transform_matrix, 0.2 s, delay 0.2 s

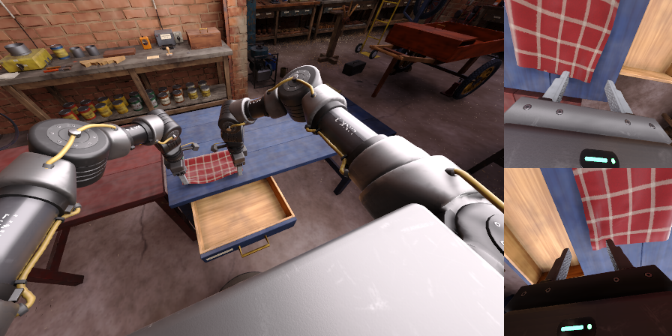R 606 -146 849, 2 -1 -100, 100 -4 2, 65. L 642 89 854, 1 0 -100, -100 5 -1, 67. Base. Camera 121 -28 1456, 58 -23 -78, -37 -93 0
right matrix: 0.038 0.999 0.018 0.606 0.999 -0.038 -0.005 -0.146 -0.005 0.018 -1.000 0.849; gripper: 0.065
left matrix: -0.045 -0.999 0.008 0.642 -0.999 0.046 0.003 0.089 -0.003 -0.008 -1.000 0.854; gripper: 0.067
base: 0.000 0.000 0.000

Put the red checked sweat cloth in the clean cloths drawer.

right matrix: 0.049 0.999 0.007 0.641 0.999 -0.049 -0.005 -0.146 -0.005 0.007 -1.000 0.850
left matrix: -0.046 -0.999 0.000 0.651 -0.999 0.046 0.006 0.086 -0.006 0.001 -1.000 0.849
